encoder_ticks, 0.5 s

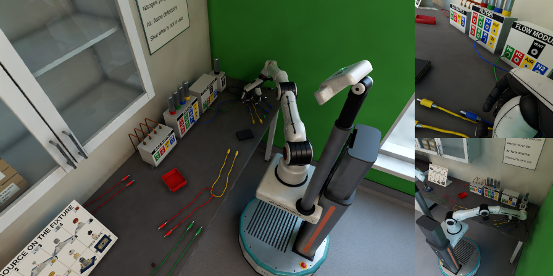R joints 59 65 44 0 114 -127, 497 -465 881, -19 32 -93, 85 53 1, 9, tips 24 45 154, 25 89 157, 9 62 105, -14 57 94, -30 56 85. Torso joints 508. Base. Camera -9 834 2049, 39 -55 -73, -86 -51 -7
2718,2789,2544,2046,3341,608,9,24,45,154,25,89,157,9,62,105,-14,57,94,-30,56,85,508,0,0,2048

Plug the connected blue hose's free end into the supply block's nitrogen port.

2716,2802,2530,2036,3347,609,8,24,45,155,25,88,157,9,62,106,-14,57,94,-30,56,84,508,0,0,2048
